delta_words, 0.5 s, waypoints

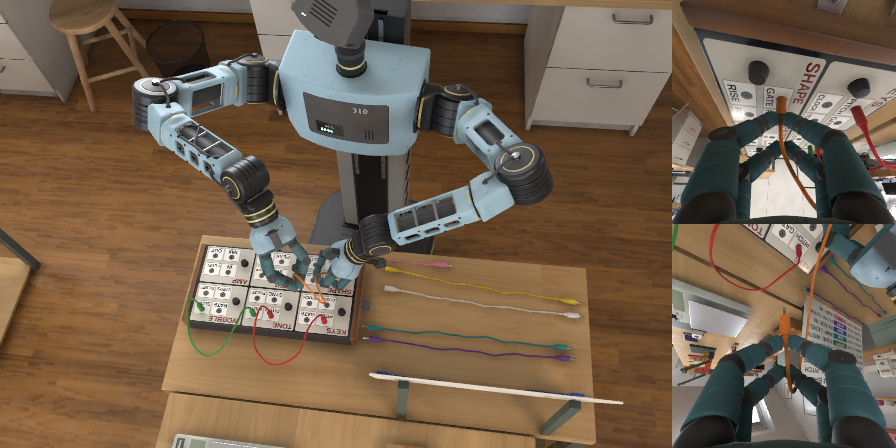R -165 1091 481, 32 74 -59, 89 -1 46, 1, tips 19 -7 131, 19 11 131, -19 6 130, -19 -5 130. L -125 1291 578, -56 83 -2, 3 0 -100, 1, tips 18 5 130, 19 -12 130, -19 -6 130, -19 6 130. Base. Camera 1383, -7 87 48, 100 8 0

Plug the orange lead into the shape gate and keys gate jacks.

R left 1 down 7 near 2 tipaway 0 close 1t500509496i500486494m500489494r500511494 L right 17 up 37 tipleft 1 open 42t501525501i500482501m500476501r500524501 B500500500
